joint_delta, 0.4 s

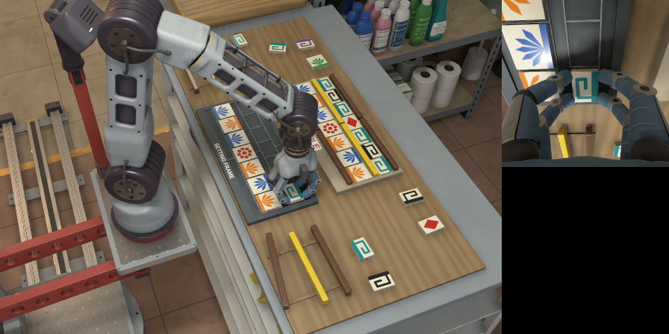R joints 27 2 126 0 52 -27, 655 -172 37, 1 0 -100, 100 0 1, 31, tips 18 -24 146, 18 23 146, -18 23 146, -18 -24 146. Torso joints 245. Base. Camera 245 -946 1165, 23 60 -77, 93 -36 0

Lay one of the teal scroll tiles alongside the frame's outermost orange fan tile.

R500502502500495500502t500499500i500501500m500501500r500499500 B500500500
